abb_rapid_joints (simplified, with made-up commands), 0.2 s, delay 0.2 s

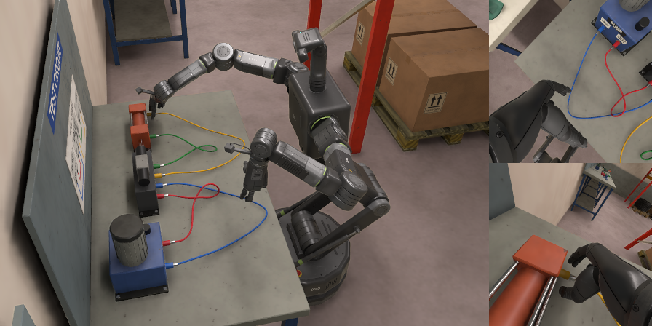R joints 106 29 -122 57 -107 80 -52, 667 -380 904, 26 0 -96, -3 -100 0, 52, tips 14 13 124, 20 81 125, 6 80 125, -10 41 62, -22 40 56. L joints 140 77 -105 105 -70 105 -65, 387 357 1112, 4 -69 -72, -19 -72 67, 96, tips 15 12 123, 24 -104 125, 6 -106 125, -10 -41 66, -21 -39 59. Torso joints 247. Base. Camera 654 1506 2264, -17 -72 -67, -98 21 1
T_ROB_R: MoveAbsJ [105.5,29.0,-122.4,57.1,-106.6,79.5,-51.6], v10, fine, tool0;
T_ROB_R: g_MoveTo 52.1;
T_ROB_R: Set_thumb [14.3,13.2,124.2];
T_ROB_R: Set_index [20.1,81.1,125.3];
T_ROB_R: Set_middle [6.1,79.5,125.2];
T_ROB_R: Set_ring [-9.9,40.9,62.2];
T_ROB_R: Set_little [-21.6,39.6,56.0];
T_ROB_L: MoveAbsJ [140.5,77.1,-105.4,105.0,-70.2,105.0,-65.5], v10, fine, tool0;
T_ROB_L: g_MoveTo 96.0;
T_ROB_L: Set_thumb [14.9,12.0,122.7];
T_ROB_L: Set_index [23.9,-104.2,124.8];
T_ROB_L: Set_middle [6.3,-106.4,125.5];
T_ROB_L: Set_ring [-9.7,-40.6,66.1];
T_ROB_L: Set_little [-21.1,-39.1,59.5];
Set_torso [247.1];
Set_base [0.0,0.0,0.0];

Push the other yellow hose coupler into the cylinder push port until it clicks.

T_ROB_R: g_MoveTo 96.0;
T_ROB_R: Set_thumb [14.8,-12.7,123.3];
T_ROB_R: Set_index [23.1,104.3,124.5];
T_ROB_R: Set_middle [6.0,106.6,125.3];
T_ROB_R: Set_ring [-9.9,41.0,64.1];
T_ROB_R: Set_little [-21.6,39.6,58.0];
T_ROB_L: Set_thumb [14.9,12.2,122.6];
T_ROB_L: Set_index [24.1,-105.9,124.9];
T_ROB_L: Set_middle [6.2,-106.6,125.4];
T_ROB_L: Set_ring [-9.8,-40.7,65.4];
T_ROB_L: Set_little [-20.9,-39.0,59.5];
Set_base [0.1,0.0,0.0];
